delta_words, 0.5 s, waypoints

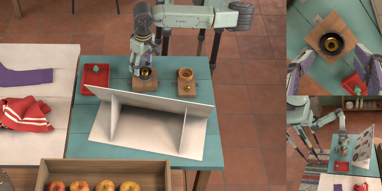R 11 1122 1090, -1 100 0, -65 -1 -76, 76. Camera 1225, 1 77 64, 100 -1 0

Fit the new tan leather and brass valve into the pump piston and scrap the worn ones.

R right 12 down 37 near 4 tipaway 0
